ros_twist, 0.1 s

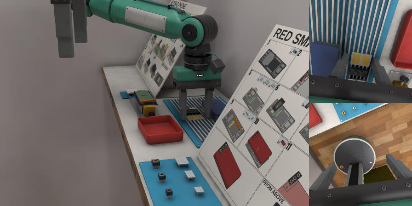R 368 -147 256, 0 0 -100, 0 -100 0, 110. L 602 149 22, 0 0 -100, -98 -19 0, 52. Camera 482 -724 356, 2 94 -33, 100 -2 0

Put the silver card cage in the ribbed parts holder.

right_twist: {linear: {x: 0.000, y: 0.000, z: 0.000}, angular: {x: 0.00, y: 0.00, z: 0.00}}
right_gripper: {position: 0.110}
left_twist: {linear: {x: -0.001, y: -0.001, z: 0.034}, angular: {x: 0.00, y: 0.00, z: 0.00}}
left_gripper: {position: 0.052}
